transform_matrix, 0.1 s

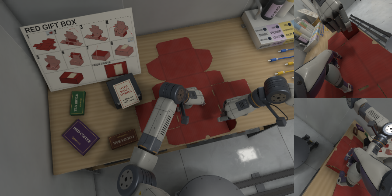R 422 -48 61, 1 -2 -100, -3 100 -2, 24, tips 15 22 105, 16 77 108, 6 44 74, -10 40 66, -21 39 60. L 517 73 14, 1 -1 -100, -4 100 -1, 68, tips 15 11 122, 15 -100 125, 6 -43 74, -10 -40 66, -21 -39 60. Base. Camera 251 338 921, 36 -9 -93, -23 -97 0
right matrix: -0.999 -0.032 0.010 0.422 -0.032 0.999 -0.021 -0.048 -0.009 -0.022 -1.000 0.061; gripper: 0.024; thumb: 0.015 0.022 0.105; index: 0.016 0.077 0.108; middle: 0.006 0.044 0.074; ring: -0.010 0.040 0.066; little: -0.021 0.039 0.060
left matrix: -0.999 -0.036 0.013 0.517 -0.037 0.999 -0.014 0.073 -0.012 -0.014 -1.000 0.014; gripper: 0.068; thumb: 0.015 0.011 0.122; index: 0.015 -0.100 0.125; middle: 0.006 -0.043 0.074; ring: -0.010 -0.040 0.066; little: -0.021 -0.039 0.060
base: 0.000 0.000 0.000

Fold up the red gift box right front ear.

right matrix: -0.999 -0.034 -0.007 0.423 -0.035 0.984 0.176 -0.025 0.001 0.176 -0.984 0.058; gripper: 0.026; thumb: 0.014 0.019 0.105
left matrix: -0.999 -0.033 0.000 0.517 -0.033 0.999 0.005 0.076 0.000 0.005 -1.000 -0.004; gripper: 0.053; thumb: 0.013 0.007 0.123; index: 0.015 -0.091 0.127; middle: 0.007 -0.043 0.074
